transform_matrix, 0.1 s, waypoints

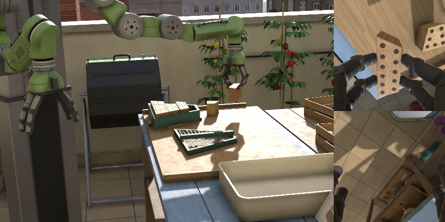R 397 -230 229, 0 0 -100, 0 100 0, 126, tips 18 -74 147, 18 74 147, -18 74 147, -18 -74 147. L 280 746 147, 0 1 -100, -93 -36 -1, 29, tips 18 22 146, 18 -23 146, -18 -23 146, -18 22 146. Base. Camera 1564 -885 613, -70 66 -27, 69 72 -3
right matrix: -1.000 0.000 -0.002 0.397 0.000 1.000 -0.002 -0.230 0.002 -0.002 -1.000 0.229; gripper: 0.126; thumb: 0.018 -0.074 0.147; index: 0.018 0.074 0.147; middle: -0.018 0.074 0.147; ring: -0.018 -0.074 0.147
left matrix: 0.363 -0.932 0.004 0.280 -0.932 -0.363 0.008 0.746 -0.006 -0.006 -1.000 0.147; gripper: 0.029; thumb: 0.018 0.022 0.146; index: 0.018 -0.023 0.146; middle: -0.018 -0.023 0.146; ring: -0.018 0.022 0.146
base: 0.000 0.000 0.000

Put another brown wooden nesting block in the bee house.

right matrix: -1.000 0.000 -0.001 0.397 0.000 1.000 0.000 -0.230 0.001 0.000 -1.000 0.230
left matrix: 0.109 -0.994 0.006 0.270 -0.994 -0.109 -0.003 0.729 0.003 -0.005 -1.000 0.161; gripper: 0.014; thumb: 0.018 0.005 0.140; index: 0.018 0.002 0.136; middle: -0.018 0.000 0.136; ring: -0.018 -0.002 0.136
base: 0.001 0.000 0.000
